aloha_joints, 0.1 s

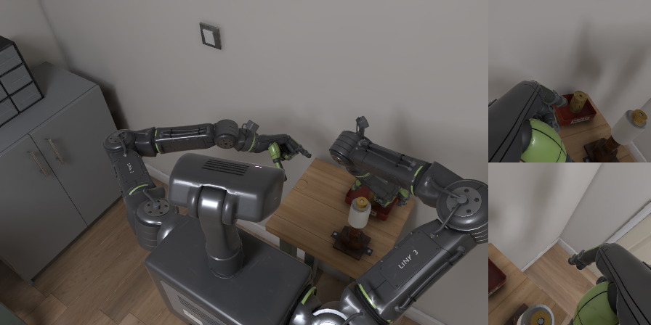R joints 128 24 -117 109 95 -96 153, 461 -144 280, 16 11 -98, 27 -96 -6, 96, tips 15 -12 123, 24 104 125, 6 107 125, -10 40 66, -21 39 60. L joints 75 65 -74 122 81 -34 70, 452 93 263, -10 -79 -61, -99 13 0, 70, tips 15 12 123, 15 -102 125, 6 -44 74, -10 -40 66, -22 -39 60. Torso joints 443. Base. Camera -241 -273 1146, 52 42 -74, 57 -82 -7
[1.311, 1.131, -1.300, 2.135, 1.420, -0.597, 1.216, 0.73, 0.015, 0.012, 0.123, 0.015, -0.102, 0.125, 0.006, -0.044, 0.074, -0.010, -0.040, 0.066, -0.022, -0.039, 0.060, 2.231, 0.425, -2.038, 1.904, 1.658, -1.675, 2.665, 1.00, 0.015, -0.012, 0.123, 0.024, 0.104, 0.125, 0.006, 0.107, 0.125, -0.010, 0.040, 0.066, -0.021, 0.039, 0.060, 0.443, 0.000, 0.000, 0.000]

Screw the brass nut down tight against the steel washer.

[1.311, 1.130, -1.300, 2.134, 1.421, -0.597, 1.214, 0.74, 0.016, 0.012, 0.123, 0.015, -0.105, 0.124, 0.006, -0.044, 0.074, -0.010, -0.040, 0.066, -0.022, -0.039, 0.060, 2.268, 0.709, -2.040, 2.161, 1.390, -1.525, 2.586, 1.00, 0.015, -0.012, 0.123, 0.024, 0.106, 0.125, 0.006, 0.107, 0.125, -0.010, 0.041, 0.066, -0.021, 0.039, 0.060, 0.443, 0.000, 0.000, 0.000]
